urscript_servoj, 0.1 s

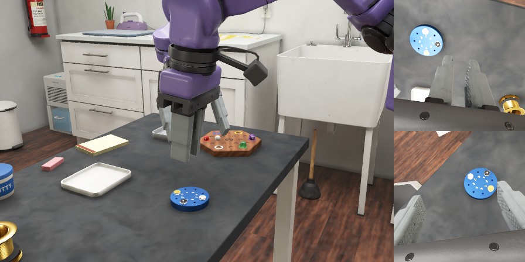R joints 135 11 1 87 63 -76 77, 549 -152 111, -5 72 -69, 100 7 0, 94. L joints 128 -14 26 58 10 -75 8, 606 -16 134, 9 -8 -99, 68 73 0, 20. Torso joints 683. Camera 725 498 348, -24 -91 -33, -96 26 -1
servoj([2.3575, 0.1877, 0.0208, 1.5237, 1.0946, -1.3225, 1.3406]) # right
rq_move(0) # right
servoj([2.2278, -0.2444, 0.4508, 1.0037, 0.1677, -1.3069, 0.1466]) # left
rq_move(202) # left
set_torso([0.683])

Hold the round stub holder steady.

servoj([2.3051, 0.3401, 0.0926, 1.7178, 1.3628, -0.9773, 1.0239]) # right
servoj([2.1110, -0.2788, 0.4926, 0.9211, 0.0971, -1.2554, 0.0009]) # left
